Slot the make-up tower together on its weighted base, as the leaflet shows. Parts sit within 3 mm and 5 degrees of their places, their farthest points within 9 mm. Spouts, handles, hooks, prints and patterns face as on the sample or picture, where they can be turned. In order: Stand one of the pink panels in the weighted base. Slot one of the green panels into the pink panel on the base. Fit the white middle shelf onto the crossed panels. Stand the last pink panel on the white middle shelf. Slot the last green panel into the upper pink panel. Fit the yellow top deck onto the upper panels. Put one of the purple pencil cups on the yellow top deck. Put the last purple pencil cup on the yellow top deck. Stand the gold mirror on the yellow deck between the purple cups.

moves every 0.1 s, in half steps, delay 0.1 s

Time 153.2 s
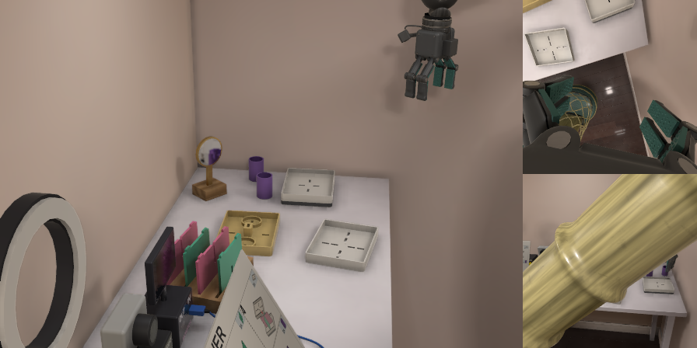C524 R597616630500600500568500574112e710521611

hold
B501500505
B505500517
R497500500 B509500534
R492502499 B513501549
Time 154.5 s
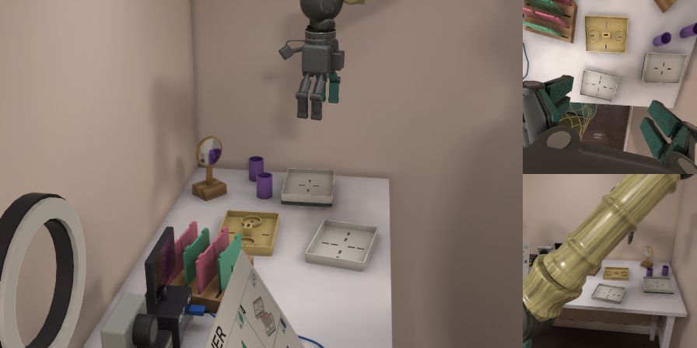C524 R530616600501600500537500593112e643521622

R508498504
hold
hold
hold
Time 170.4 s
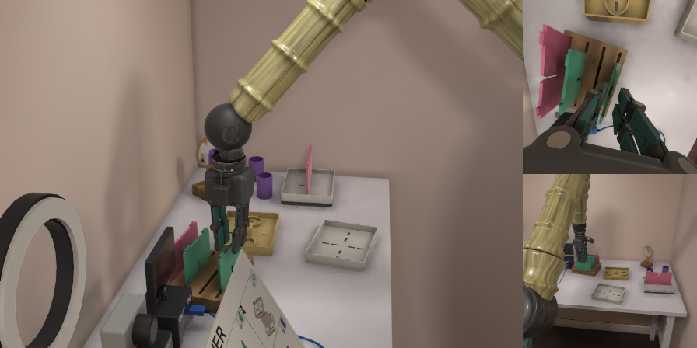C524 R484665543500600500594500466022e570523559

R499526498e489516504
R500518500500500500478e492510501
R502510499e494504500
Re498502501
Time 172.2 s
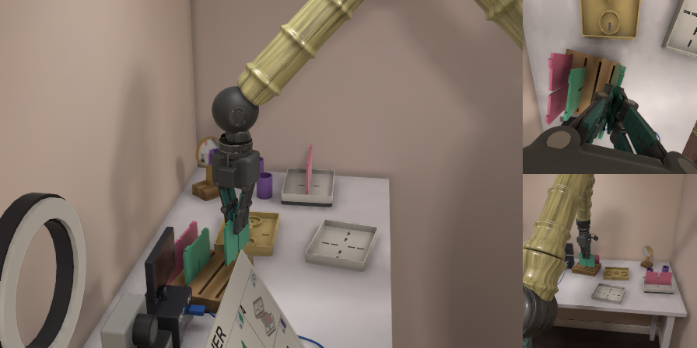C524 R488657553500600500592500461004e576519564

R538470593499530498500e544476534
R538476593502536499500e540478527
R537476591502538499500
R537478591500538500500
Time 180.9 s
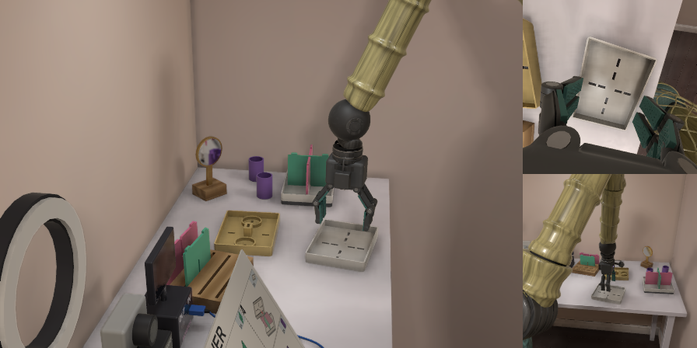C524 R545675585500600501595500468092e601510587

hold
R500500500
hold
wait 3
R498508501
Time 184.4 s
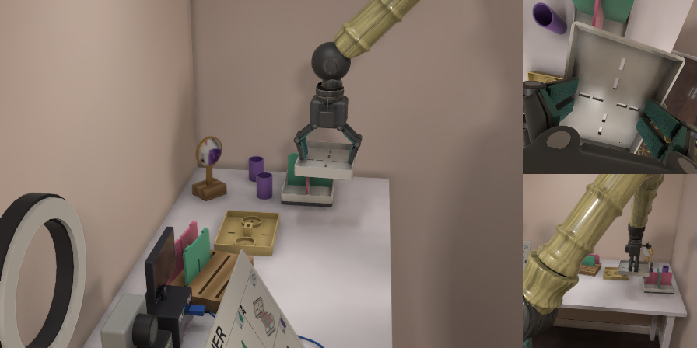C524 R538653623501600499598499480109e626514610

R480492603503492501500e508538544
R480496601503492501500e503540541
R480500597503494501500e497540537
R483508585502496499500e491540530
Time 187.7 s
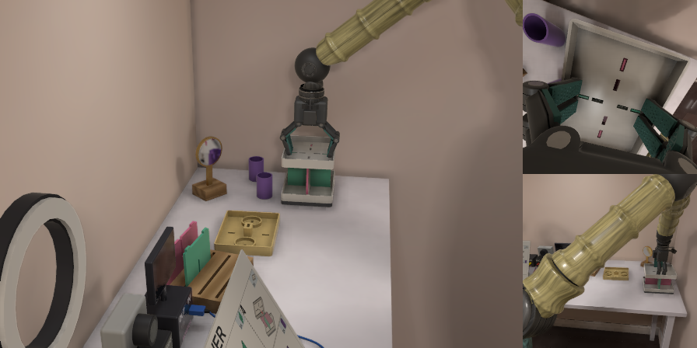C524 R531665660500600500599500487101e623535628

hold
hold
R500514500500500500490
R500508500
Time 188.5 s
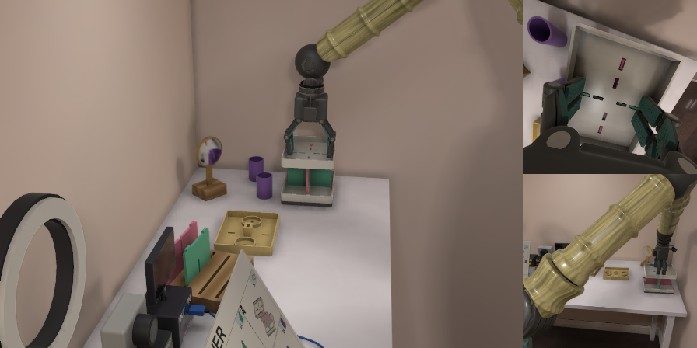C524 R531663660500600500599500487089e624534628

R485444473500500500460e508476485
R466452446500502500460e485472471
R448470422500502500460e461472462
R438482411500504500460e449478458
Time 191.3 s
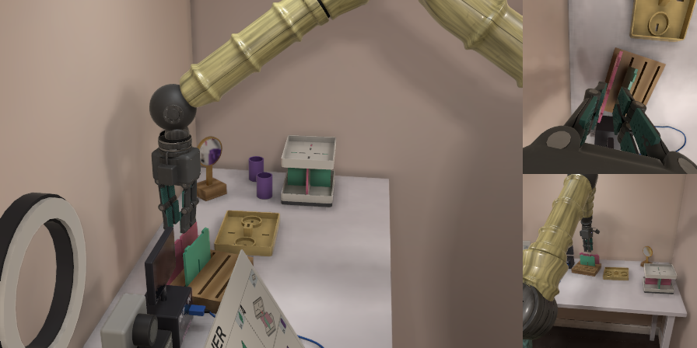C524 R459658552501600500594499467023e561536562

R500500500
hold
hold
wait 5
R503510501
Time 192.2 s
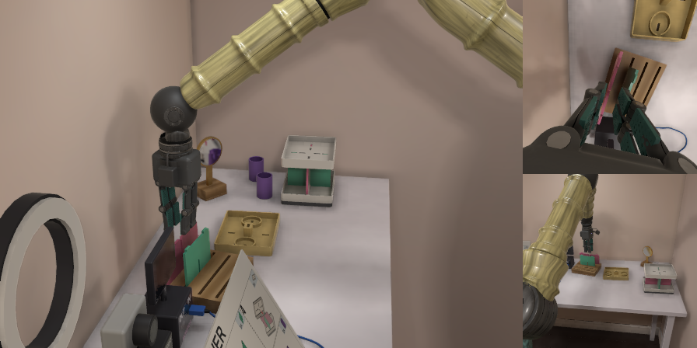C524 R459659553500600500594499467023e561536562

R503522501
R500532500
R497538499e486520502
R499538498e487520504
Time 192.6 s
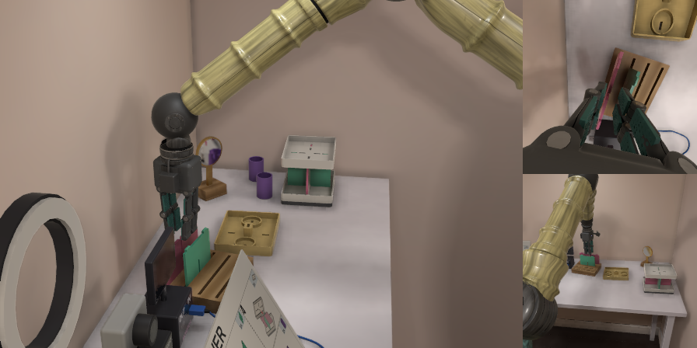C524 R459662553500600500594499467023e559538562

R500536500e488518502
R500526500e492514501
R502518499500500500477e496510499
R502510499e497504499
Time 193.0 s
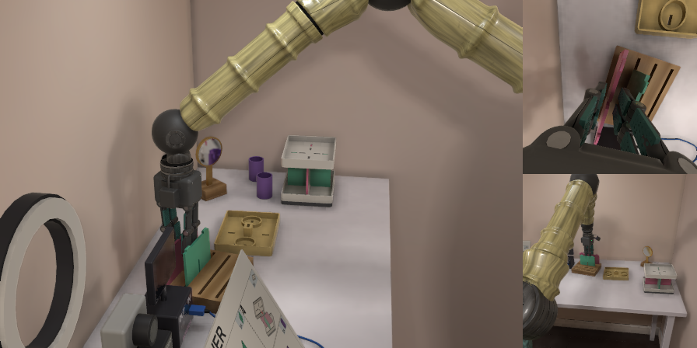C524 R459671553501600500594499467023e557542563

Re498502501
hold
hold
R499486498
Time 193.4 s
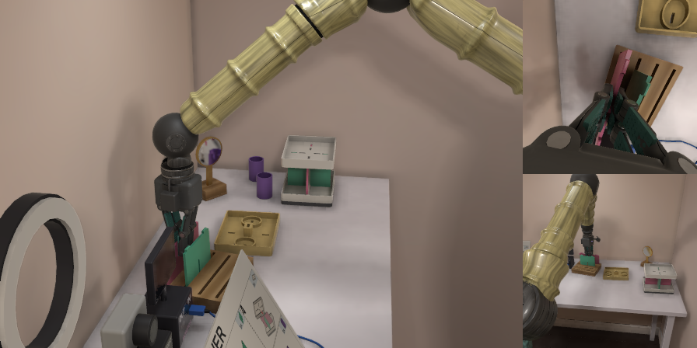C524 R459672553501600500594499467004e556543563

R500472500
R501458502
R503450510e519474507
R509448535e526474523
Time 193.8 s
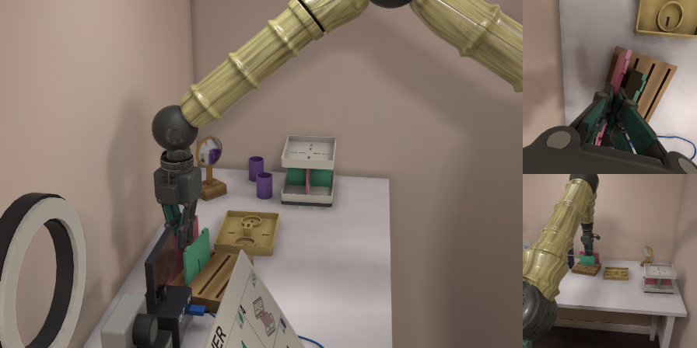C524 R459667553500600500594499467004e558540563

R516452562e532476540
R523458585500498500500e535480552
R527462596500496500500e537482557
R530468600500496500500e538486559
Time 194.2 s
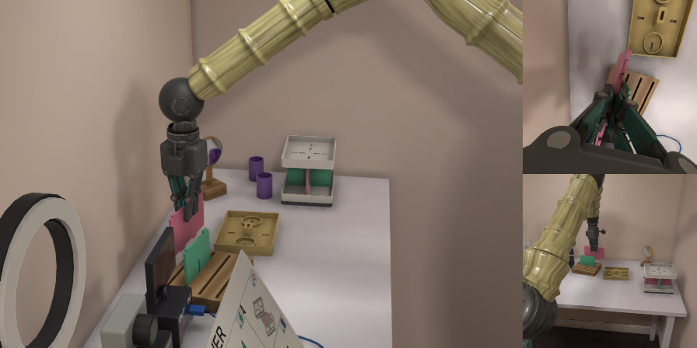C524 R462656565500600500594500467004e565535570

R530472602502494499500e538490559
R535476602502494499500e540492559
R538476599500494500500e543490556
R541476596500494500500e545492555
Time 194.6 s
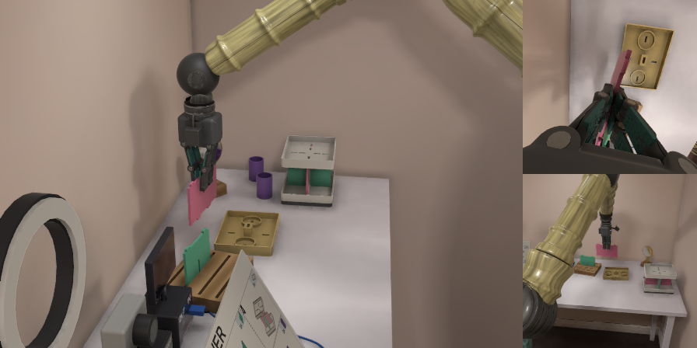C524 R469650588500600500596500471004e574532584

R545476595502494499500e547492554
R549478594
R555478594500496500500
R560478588500494500500e558490551
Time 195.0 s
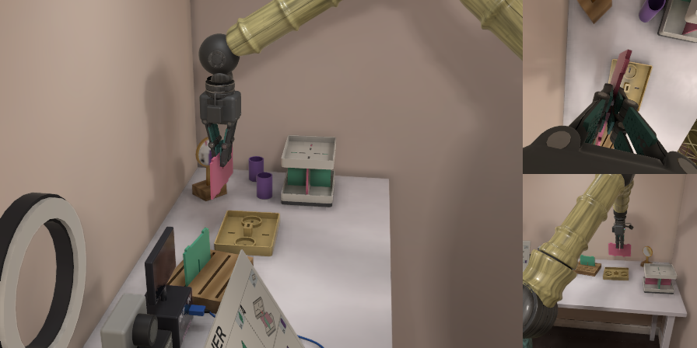C524 R479645609500600500597500475004e584530596

R565476584499494498500e562492549
R568478581501494497500e563490545
R571478578502494499500
R574478573500494500500
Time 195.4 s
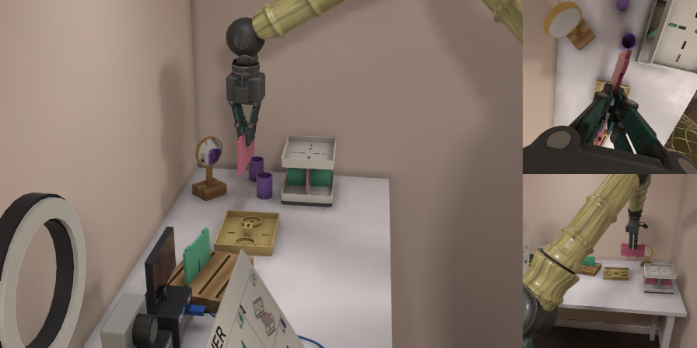C524 R493641629500600500598500480004e598528607

R579480571499494498500e572490540
R581484571502494499500e575492539
R583486570502496499500e577494536
R579490563499496498500
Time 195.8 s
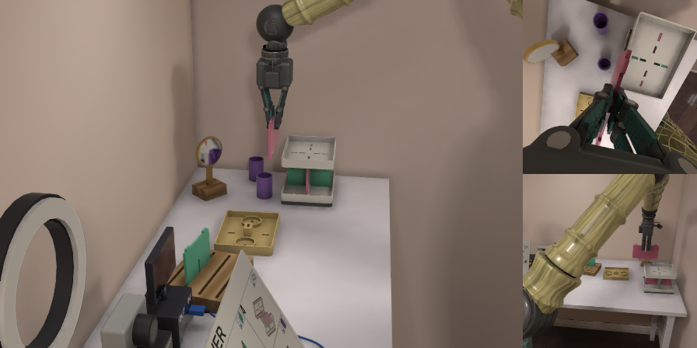C524 R510636645500600500599500484004e615525616

R575496556
R561506546
R544514532
R524520517e517510513
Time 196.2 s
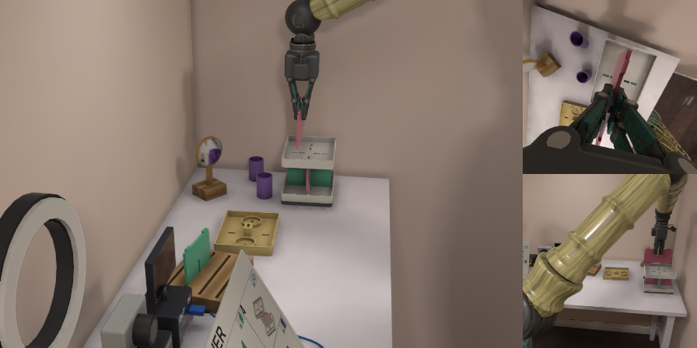C524 R526636658500600500599500486004e628525622

R508520506
R502516499
R499510498
R499504498
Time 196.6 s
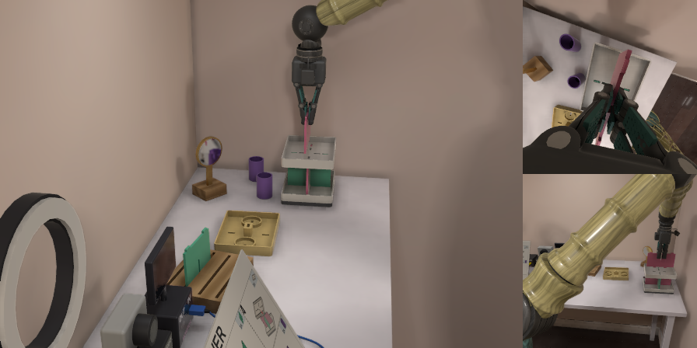C524 R529640660501600500599499486004e630527624

hold
hold
R505504496500498500500
R510508497
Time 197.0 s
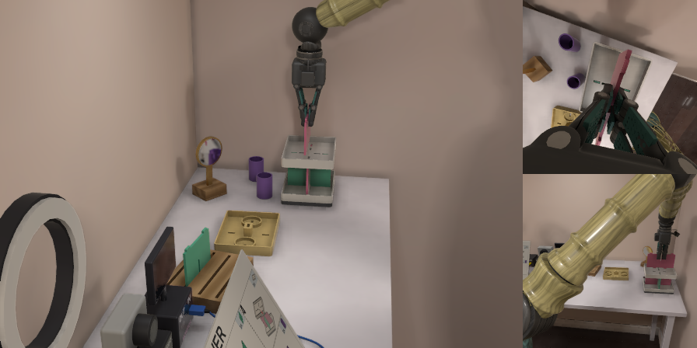C524 R529641660501600500599499486004e630527624

R508508498
R506508498
R501510497
R499510498
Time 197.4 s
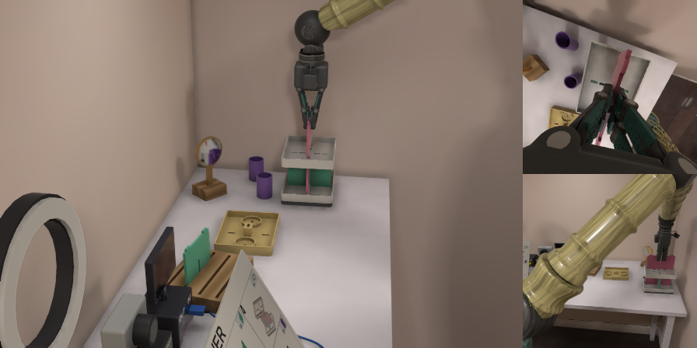C524 R531643660501600500599499487004e630527625

R499510498
R499510498
R499508498
R500508500
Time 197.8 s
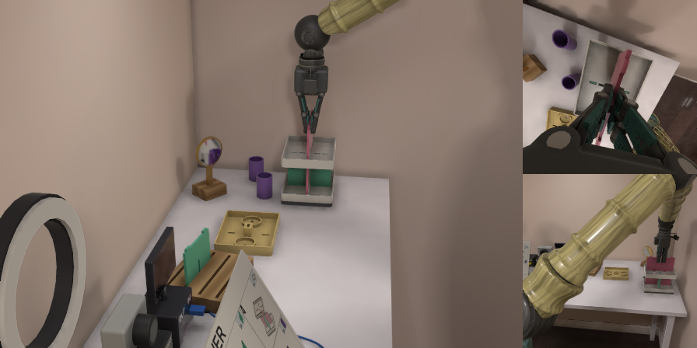C524 R531646660501600500599499487004e629528625

R500512500
R499514498
R499514498e502508508
Re502506506
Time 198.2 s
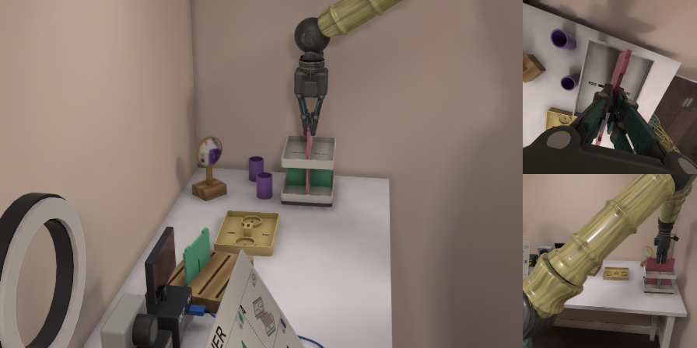C524 R531647660501600500599499487004e629529625

hold
hold
R502508499
R502504499500500500516
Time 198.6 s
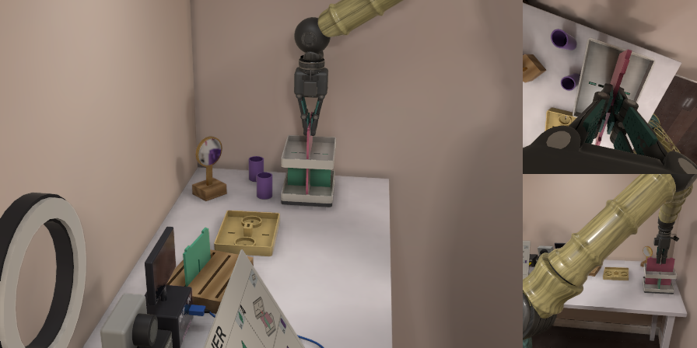C524 R531647660501600500599499487004e629529626

R499502498
R499502498
hold
R502496499
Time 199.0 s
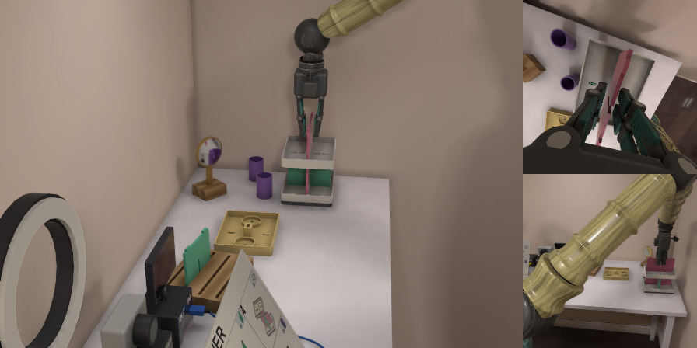C524 R530648660501600500599499487022e629529626

R502484499
R499470498
R499454498
R498444492e518482490
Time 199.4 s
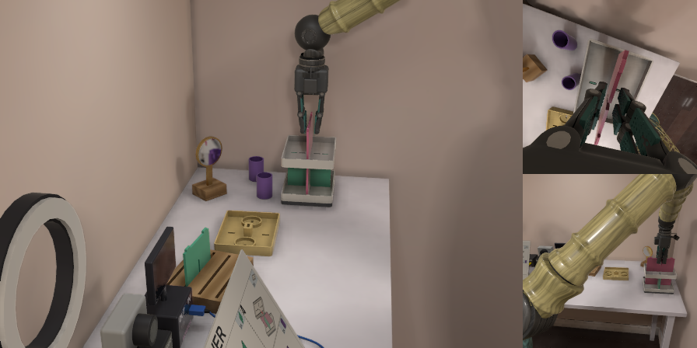C524 R531644660501600500599499487022e630528625

R485448471e506480486
R471462448e488476475
R457482424500502500500e468476464
R448494410e456480461
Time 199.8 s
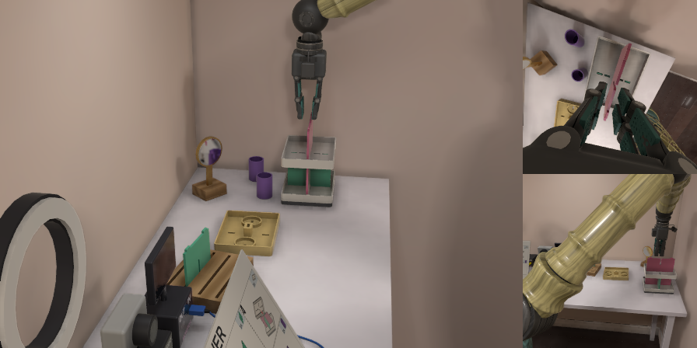C524 R528634655500600500599500487022e631523621

R447504408500504500500e447482460
R447510408500506500500e445486461
R447512406500506500500e445488459
R447514408500506500500e444492457
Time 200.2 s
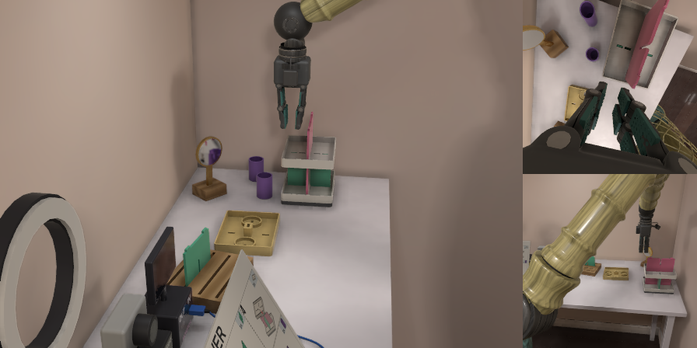C524 R518634637500600500599500484022e620519612

R447514408500506500500e444494457
R447514408498506501500e444496455
R446516410498506501500e443498453
R445516408499506503500e443500453
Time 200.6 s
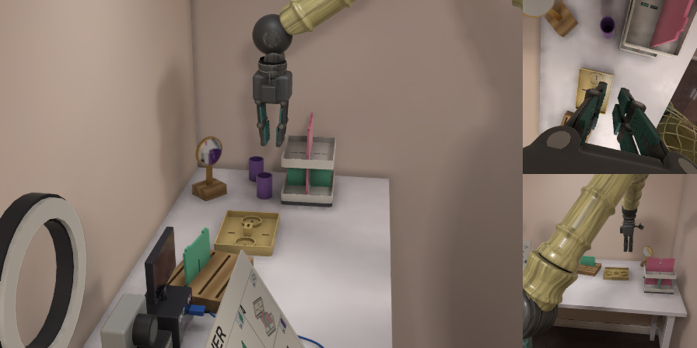C524 R505638614501600500598499479022e607517602

R447516408501506502500e444502451
R447514408500506500500e444506449
R447514408500506500500e443508447
R447516408498506501500e445510446
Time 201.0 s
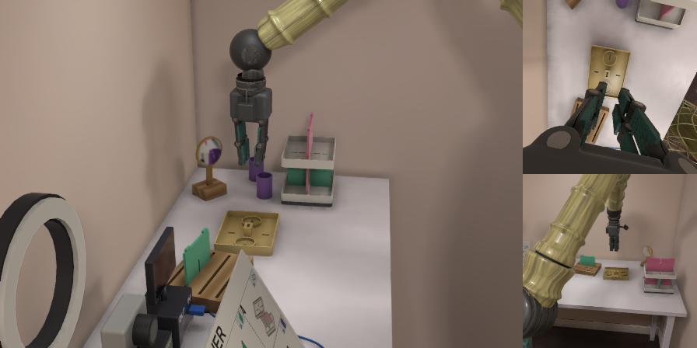C524 R493641594501600501597499475022e594518590

R448518410499506503500e447512446
R448520410501506502500e447516446
R448520410500506500500
R449524411498506501500
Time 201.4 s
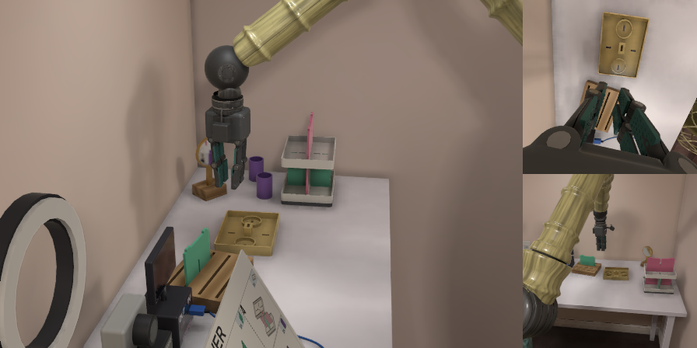C524 R481646574501600501595500470022e581520578

R453528418
R458530427501502502500e454526456
R467528443501502502500e462526468
R476530459
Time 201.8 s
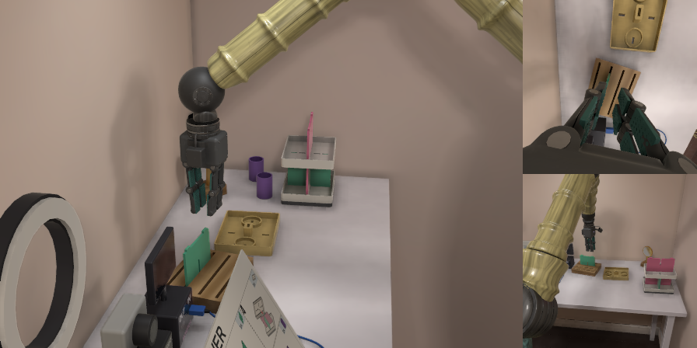C524 R471652556501600500594500467022e570526566

R486528477
R495522491
R499516498
R500510500
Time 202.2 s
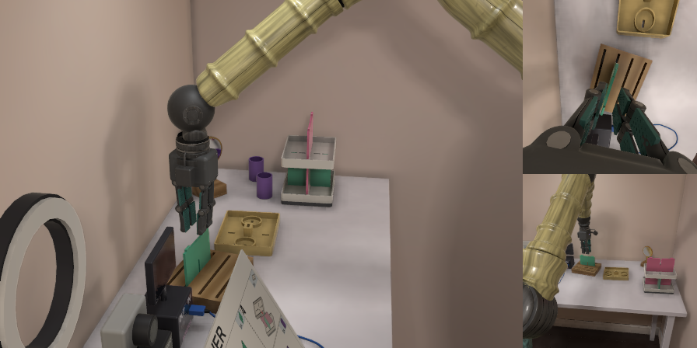C524 R467658550500600500594500467022e565530562

hold
hold
hold
R503510501
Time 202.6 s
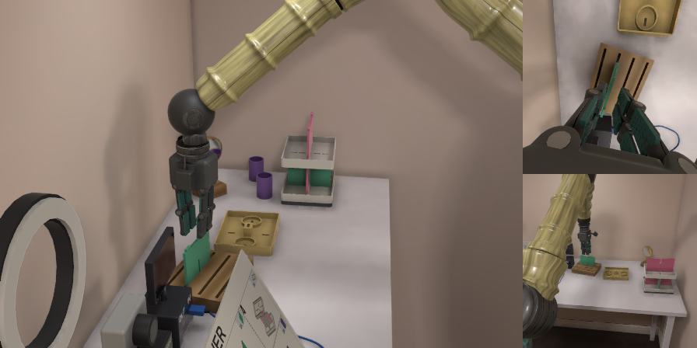C524 R467659550500600500594500467022e565531562

R502522499
R500532500
R500536500
R500538500e485522505
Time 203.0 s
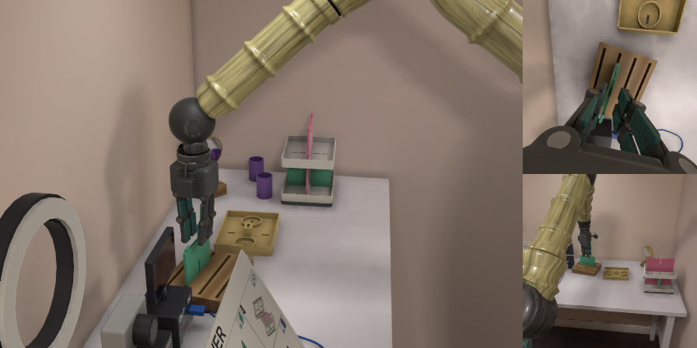C524 R467664550500600500594500467022e563532562

R499534498e487522506
R499526498
R502518499500500500478
R502508499
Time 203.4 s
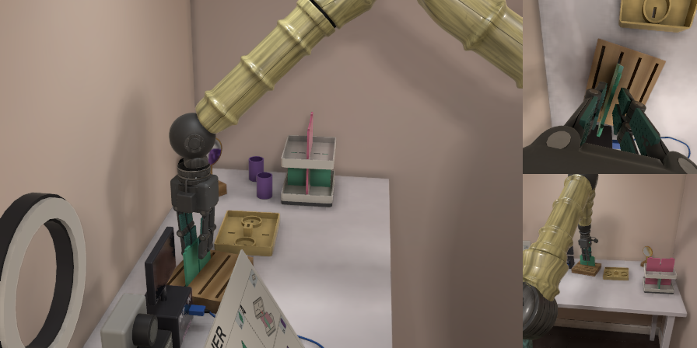C524 R467671550500600500594500467022e560537562

R500504500
hold
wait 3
R499488498
R499472498
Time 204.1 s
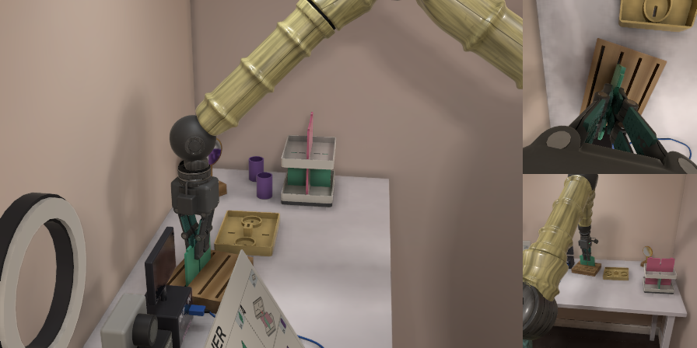C524 R467672550500600500594500467004e560537562

R502458499
R504452505
R514448525500502500500
R527444546499506498500e539462531
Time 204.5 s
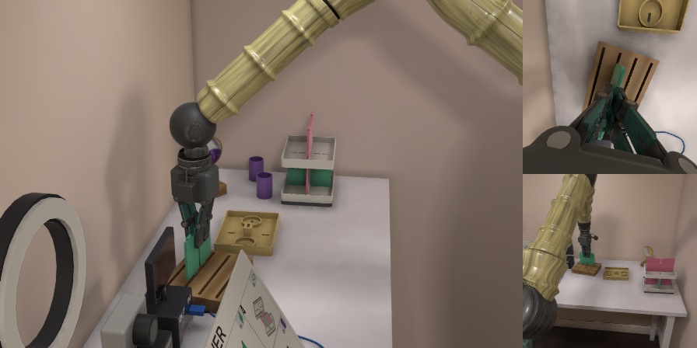C524 R468664550500600500594500467004e563533562

R539444563499514498500e548460539
R543446576500520500500e552458538
R546450580500526500500e555460533
R547452582499530498500e553462527
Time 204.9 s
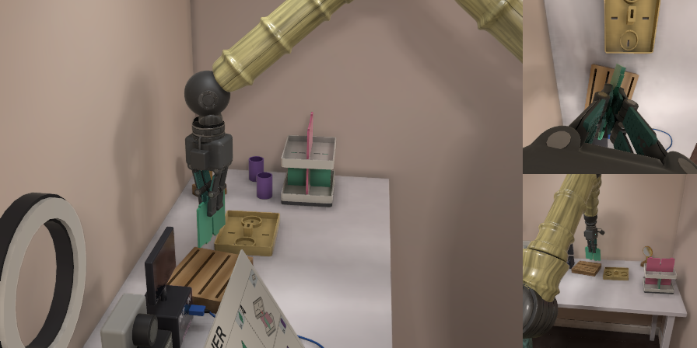C524 R475652563500600500591500458004e573524569

R550456583499534498500e549464522
R548458583502536499500e548466520
R548458583502536499500
R549460581499536498500
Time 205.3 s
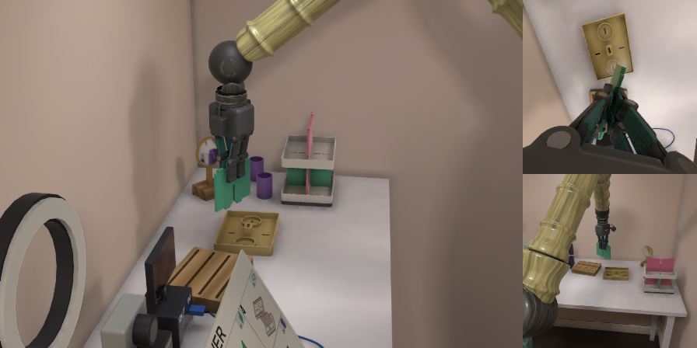C524 R485642582500600500577500436004e585516575

R550460585499536498500e545474517
R548460585502536499500e545476517
R548460585502536499500e543478516
R548460583502536499500e540480513
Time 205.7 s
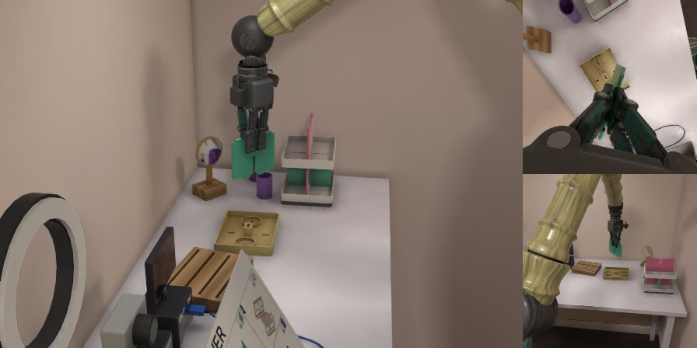C524 R496634600500600500557499418004e596510580

R548460583500536500500e540482513
R550460585500536500500e537484511
R550460583502536499500e535486510
R548462585501536497500e531490511
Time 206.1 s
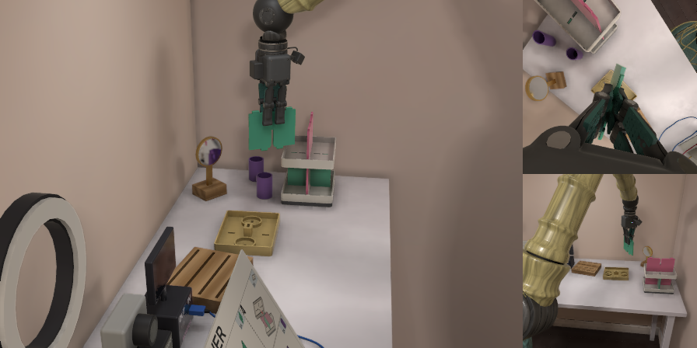C524 R507625619500600499533499405004e605506583

R548462583501536497500e527492512
R550466585502536499500
R549468587502532499500
R551472587500528500500e524502522
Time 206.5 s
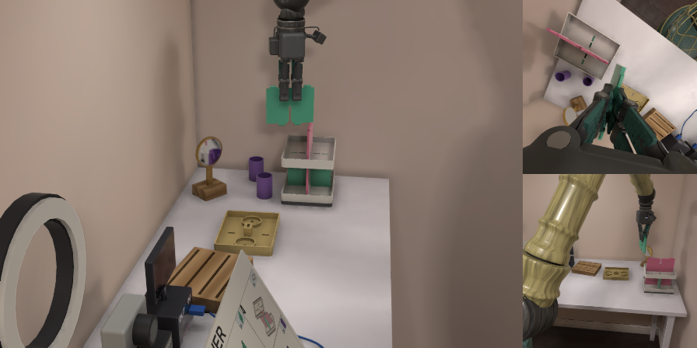C524 R518617638500600500505500400004e612504586

R547486582500522500500e524506530
R543498575502514499500e518510530
R530514554502508499500
R519526534
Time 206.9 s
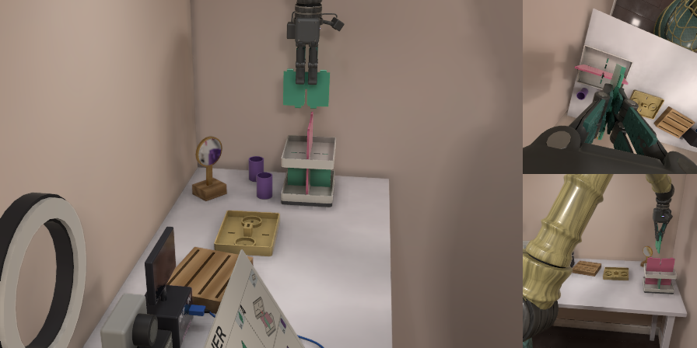C524 R528613656500600500489500401004e617505592

R509528514
R503524503
R500516500
R499508498
